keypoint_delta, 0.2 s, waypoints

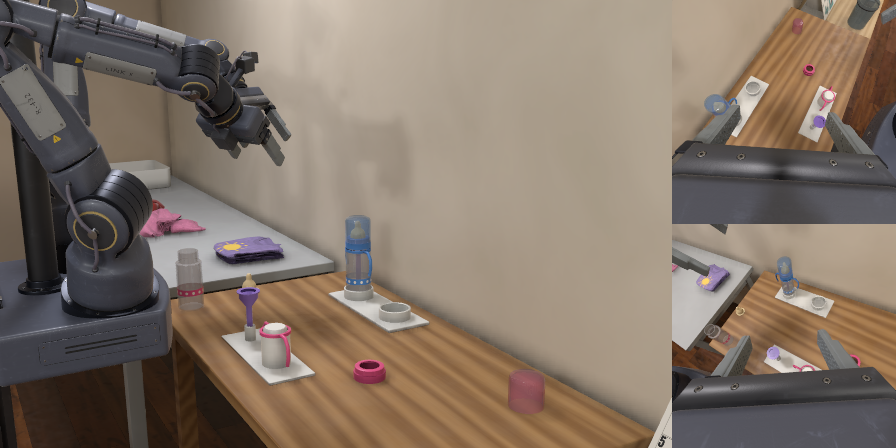R -146 203 1402, 32 67 67, 87 8 -49, 84. L -152 204 1655, 54 71 -46, -65 0 -76, 110. Base. Camera 595, 0 23 97, 100 2 0

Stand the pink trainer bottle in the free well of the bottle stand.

R496513532467501495481500524 L500500500 B500500500
